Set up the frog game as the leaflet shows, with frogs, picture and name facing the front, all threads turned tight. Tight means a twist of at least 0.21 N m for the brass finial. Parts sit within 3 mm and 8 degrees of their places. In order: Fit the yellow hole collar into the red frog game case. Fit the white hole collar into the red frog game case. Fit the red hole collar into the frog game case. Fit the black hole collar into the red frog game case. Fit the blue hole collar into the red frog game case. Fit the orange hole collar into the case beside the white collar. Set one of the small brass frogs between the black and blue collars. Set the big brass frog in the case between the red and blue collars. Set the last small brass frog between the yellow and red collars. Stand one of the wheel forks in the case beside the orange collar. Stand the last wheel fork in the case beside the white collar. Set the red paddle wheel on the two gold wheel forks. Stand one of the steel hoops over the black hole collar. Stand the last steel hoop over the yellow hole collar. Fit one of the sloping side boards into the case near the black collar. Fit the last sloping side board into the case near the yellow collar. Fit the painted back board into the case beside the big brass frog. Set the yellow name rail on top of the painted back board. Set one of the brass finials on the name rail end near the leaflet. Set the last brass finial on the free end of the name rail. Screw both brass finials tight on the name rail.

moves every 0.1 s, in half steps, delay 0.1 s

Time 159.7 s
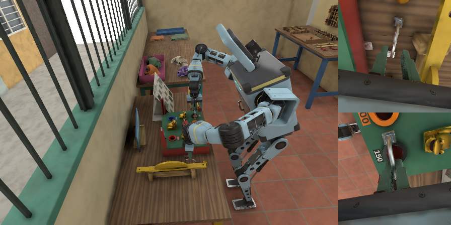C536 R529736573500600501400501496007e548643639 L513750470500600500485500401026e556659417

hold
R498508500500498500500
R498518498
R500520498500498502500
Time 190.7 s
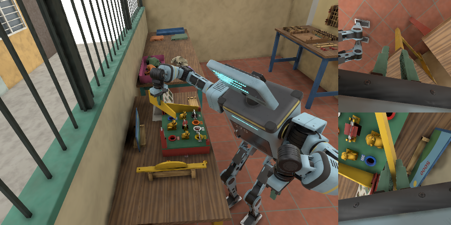C536 R469688530498600500424498435007e512662589 L590696365500600500419500441022e659672349

E415503
E390504
E382504
E393504
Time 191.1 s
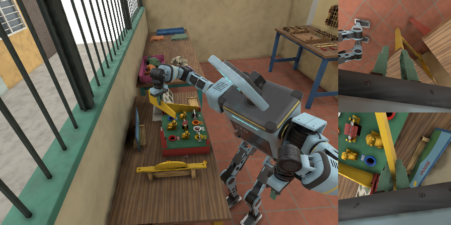C536 R469688530498600500424498435007e512662589 L590696365500600500419500441022e659672349

E421503
hold
hold
hold
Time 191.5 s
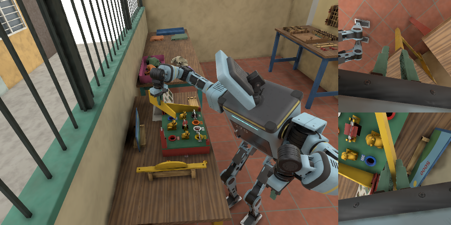C536 R469688530498600500424498435007e512662589 L590696365500600500419500441022e659672349

hold
hold
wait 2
R521500480500490500500
R544500459500480500500
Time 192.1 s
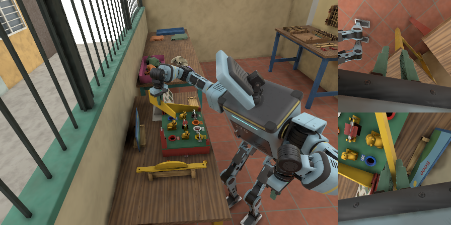C536 R470688529498600500426498433007e512662589 L590696365500600500419500441022e659672349

R562498442500472500500
R572498430500466500500
R576498427502462500500
R578498427502462498500
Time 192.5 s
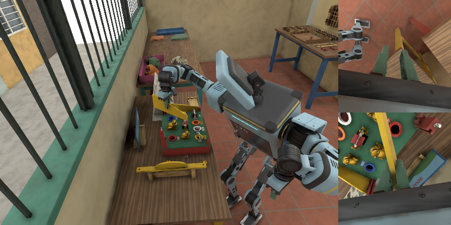C536 R483688517497600500441499419007e511657586 L590696365500600500419500441022e659672349

R579500425500464498500
R577502425500464498500e489454457
R570512432500462498500
R561528440500462498500
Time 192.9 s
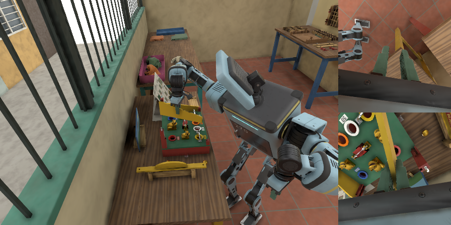C536 R502689499498600501469500405007e509644575 L590696365500600500419500441022e659672349

R546556456500464498500
R528582473500468498500
R510594488500472498500
R502590498498476500500
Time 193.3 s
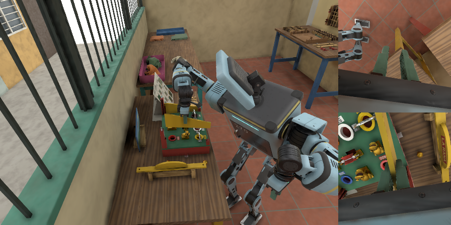C536 R509703493499600501491501400007e506642570 L590696365500600500419500441022e659672349

R500570500498482500500
R500548500500488500500
R500524500500492500500
hold
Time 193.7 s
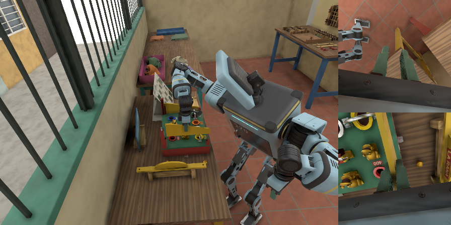C536 R508717493499600501504501400007e503648568 L590696365500600500419500441022e659672349

R500500500
hold
R498500500
R488506500
R478512500
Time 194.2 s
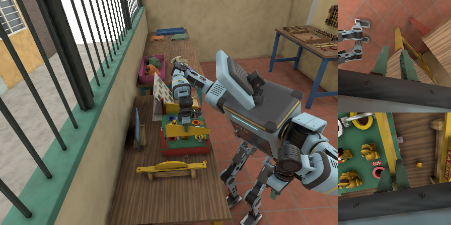C536 R507717493499600500504500400007e503648568 L590696365500600500419500441022e659672349

R482516501
R492518501
R498518500
R500516500
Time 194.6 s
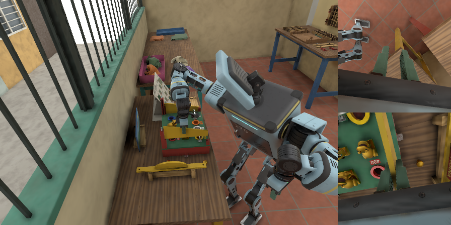C536 R505721493499600500504500400007e502649568 L590696365500600500419500441022e659672349

hold
hold
hold
R500518500e494512499
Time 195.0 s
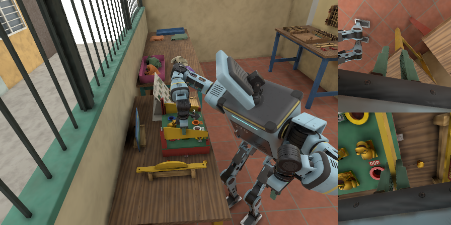C536 R505722493499600500504500400007e501650568 L590696365500600500419500441022e659672349

R500536500
R498540500
R498532500
R500524500
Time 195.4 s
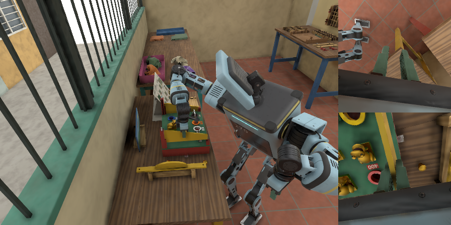C536 R505729493499600500504500400007e500652567 L590696365500600500419500441022e659672349

R500518500
R500516500
R500514500
R500508500
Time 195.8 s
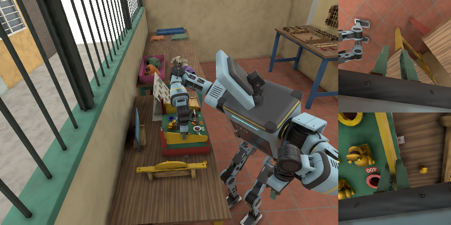C536 R505734493499600500504500400007e499654566 L590696365500600500419500441022e659672349

hold
hold
R500512500
R500524500
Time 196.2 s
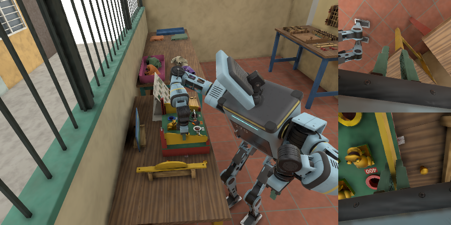C536 R505735493499600500504500400007e498654565 L590696365500600500419500441022e659672349

R500524500
R500516500
R500514500
R500514500
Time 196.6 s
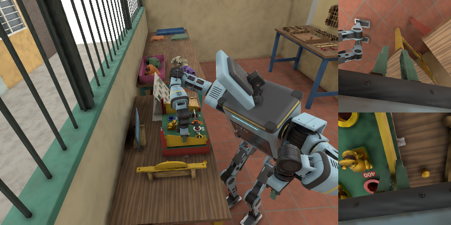C536 R505739493499600500504500400007e497655564 L590696365500600500419500441022e659672349

R500508500
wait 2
R500504500
R500502500500500500515
hold
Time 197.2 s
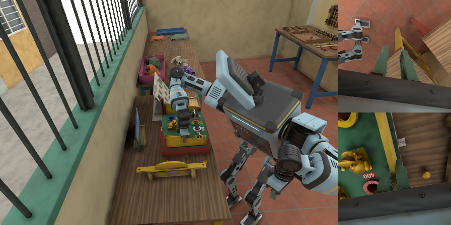C536 R505740493499600500504500400007e497655564 L590696365500600500419500441022e659672349

hold
hold
R500494500
R500470500
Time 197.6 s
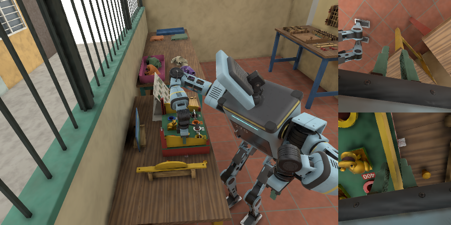C536 R505740493499600500504500400022e497655564 L590696365500600500419500441022e659672349

R500442500
R498418502500502500500e518484525
R489410506500506500500
R463440522500518498500
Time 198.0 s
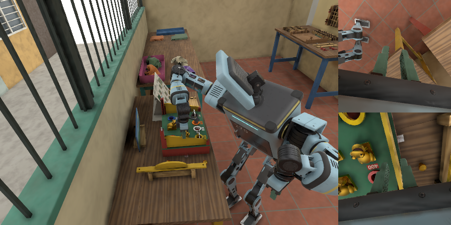C536 R504724493499600500502500400022e501652569 L590696365500600500419500441022e659672349

R437480536502530498505
R426502544502536500500
R424506546500538500500
R424506546500538500500
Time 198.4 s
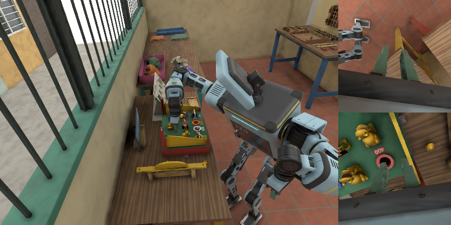C536 R489721502500600500477500403027e504658577 L590696365500600500419500441022e659672349

R424506544502538500500
R424506544502536502500
R424506544500536502500
R424504546500538500500
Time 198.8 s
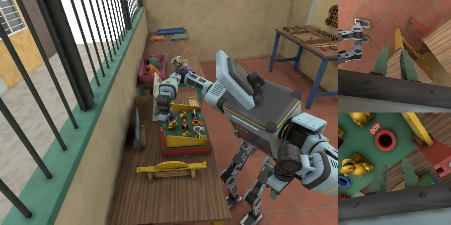C536 R474722511500600501454501411027e505661581 L590696365500600500419500441022e659672349

R424504546500538500500
R426506544500536500500e496510499
R426506542500536502500
R424506544502538502500
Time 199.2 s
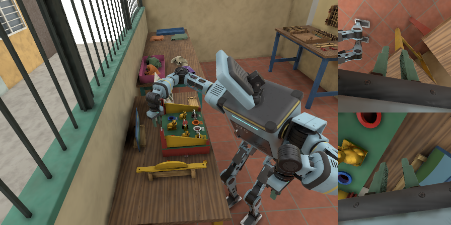C536 R456724522500600500429500430027e505663581 L590696365500600500419500441022e659672349

R424504544502538500500
R424504544500536500500
R424506544500536502500
R424506544500538502500
